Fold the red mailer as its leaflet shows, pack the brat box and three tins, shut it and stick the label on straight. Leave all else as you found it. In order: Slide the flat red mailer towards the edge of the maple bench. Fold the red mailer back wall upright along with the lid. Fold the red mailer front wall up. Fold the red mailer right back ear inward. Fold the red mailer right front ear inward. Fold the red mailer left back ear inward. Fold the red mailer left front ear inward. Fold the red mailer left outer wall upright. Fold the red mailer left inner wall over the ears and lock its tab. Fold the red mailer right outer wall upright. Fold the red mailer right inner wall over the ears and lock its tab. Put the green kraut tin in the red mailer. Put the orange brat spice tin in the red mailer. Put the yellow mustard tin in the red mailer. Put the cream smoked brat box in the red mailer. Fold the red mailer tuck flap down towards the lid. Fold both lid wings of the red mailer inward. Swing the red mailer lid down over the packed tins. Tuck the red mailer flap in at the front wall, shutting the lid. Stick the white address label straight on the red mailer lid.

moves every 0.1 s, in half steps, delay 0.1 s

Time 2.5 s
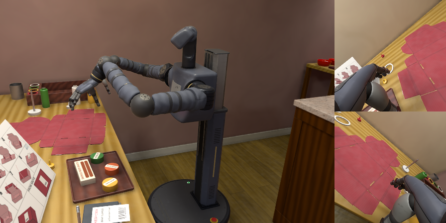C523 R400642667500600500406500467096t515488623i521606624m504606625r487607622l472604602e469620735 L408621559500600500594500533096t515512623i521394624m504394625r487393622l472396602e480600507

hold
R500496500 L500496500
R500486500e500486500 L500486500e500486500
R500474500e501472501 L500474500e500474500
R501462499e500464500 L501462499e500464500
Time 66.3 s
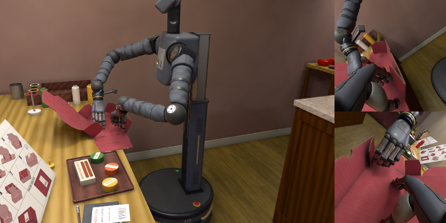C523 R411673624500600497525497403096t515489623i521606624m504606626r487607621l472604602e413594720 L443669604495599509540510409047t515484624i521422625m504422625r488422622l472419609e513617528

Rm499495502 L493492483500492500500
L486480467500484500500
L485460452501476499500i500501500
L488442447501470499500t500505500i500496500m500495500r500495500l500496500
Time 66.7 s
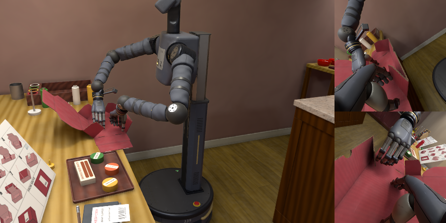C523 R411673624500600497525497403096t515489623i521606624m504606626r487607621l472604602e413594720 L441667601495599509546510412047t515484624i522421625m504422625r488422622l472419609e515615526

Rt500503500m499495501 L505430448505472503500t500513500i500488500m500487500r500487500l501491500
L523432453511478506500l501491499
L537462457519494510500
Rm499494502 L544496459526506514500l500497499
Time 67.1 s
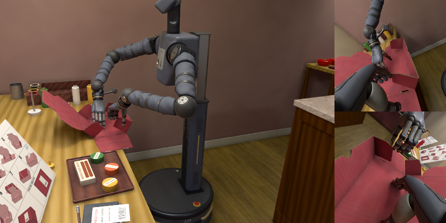C523 R411674624500600497525497403096t515489622i521606624m504607625r487607621l472604602e413594720 L443652590490599512562515423068t515495624i522411625m504411625r488411622l473410609e525604519

Rt501504501 L540514457526510517500e569446490
L535518458525510516500e561474502
L538520461525510516500e556490509
L541520461526510517500e553502515
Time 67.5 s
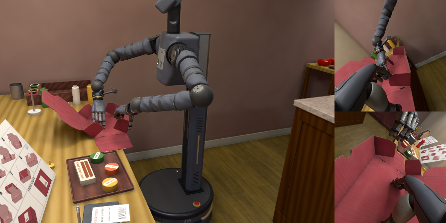C523 R411674624499600497525497403096t515488622i521606624m504607625r487607621l472604602e413594720 L452653582481593530555536424073t515497624i522410625m504409625r488409622l473408608e540592516

Rm499494503 L542520460528510520500e555526526
L542520460530510522500e560554541
Rt500504501 L542528463528504520500t500508500i499492500m500492500r500492500l499494497e563576559
L541538471526496520500t500515499i499485499m500484500r500486500l500492496e563590578
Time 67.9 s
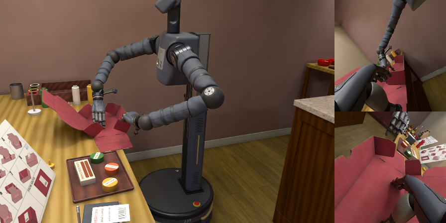C523 R411673624499600497525497403096t515489622i521606624m504607625r487607621l472604602e413594720 L461656575470581550542558430073t515497624i522410625m504409625r488409622l473407608e552597522

L538548485523486520500i500487499r500488500l500492496e560588589
L528552499519478518500r500493500e552582595
L519554510515474514500l499494497e546572601
L513554515511470512500l499494497e538560600
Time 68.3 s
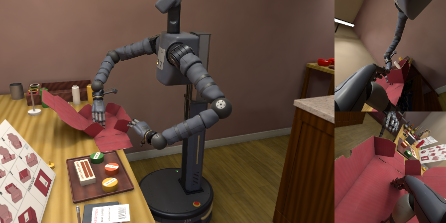C523 R411673624499600497525497403096t515488622i521606624m504606625r487607621l472604602e413594720 L469664571453566559538575446096t515512623i521395624m504394625r487394622l473402605e565615540

L512552516509468510500e531550598
L512550516509468510500e522548603
L509550516509468510500e512544604
L509550516511466512500e502540602
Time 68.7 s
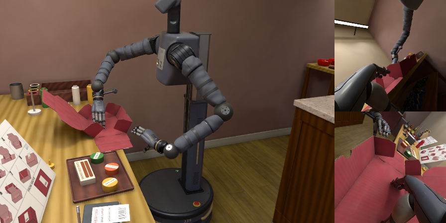C523 R411673624499600497525497403096t515489622i521606624m504607625r487607621l472604602e413594720 L472675574435556550541582461096t515512623i521395625m504394625r487393622l472396602e572627562

L509552516511466512500e492538603
L509552516509468510500e484534597
L506558519508470509500e472530580
L499570523508472509500e458532564
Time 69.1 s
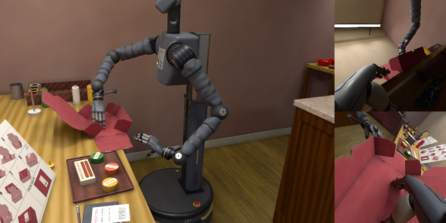C523 R411673624499600497525497403096t515489622i521606624m504607625r487607621l472604602e413594720 L474685577419546536541589478096t515512623i521395625m504394625r487393622l472396602e570635584

Rm499493502 L491570526507480507500e451532541
L484558522
L487538512
L493516504500500497500
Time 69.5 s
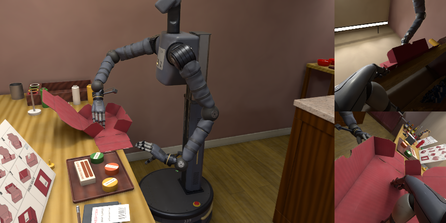C523 R411673624499600497525497403096t515489622i521606624m504607625r487607621l472604602e413594720 L473699582412540525538592488096t515512623i521395625m504394625r487393622l472396602e560642594

L497504500
hold
hold
hold
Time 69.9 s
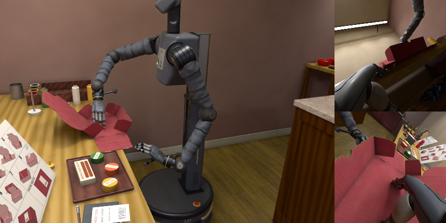C523 R411673624499600497525497403096t515489622i521606624m504606625r487607621l472604602e413594720 L472701583412541525539591488096t515512623i521395625m504394625r487394622l472396602e559643594

hold
hold
L497502497
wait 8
Rt501503501
hold
hold
hold
Rm499494502
hold
Rt501504500
hold
Rm499494502
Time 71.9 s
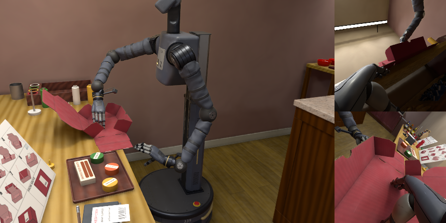C523 R411673624499600497525497403096t515488622i521606624m504606625r487607621l472604602e413594720 L472701583412541525539591488096t515512623i521395625m504394625r487394622l472396602e559643594

hold
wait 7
Rm499493503 L494500500
L474500501
L449498505
